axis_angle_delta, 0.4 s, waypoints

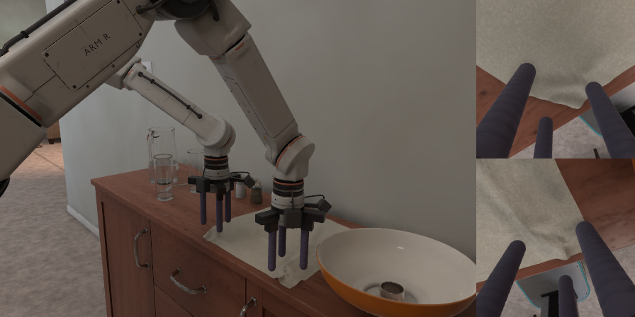R 630 -272 38, 0 1 -100, 43 -91 -1, 62. L 650 -3 35, 0 0 -100, -47 -88 0, 62. Camera 47 -792 457, 63 74 -24, 76 -65 0

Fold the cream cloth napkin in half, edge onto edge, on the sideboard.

right position: 0.0 -0.2 -2.9; rotation: -0.26 0.06 0.96 0.1
left position: 0.5 -0.3 -2.5; rotation: 0.02 0.04 -1.00 1.5
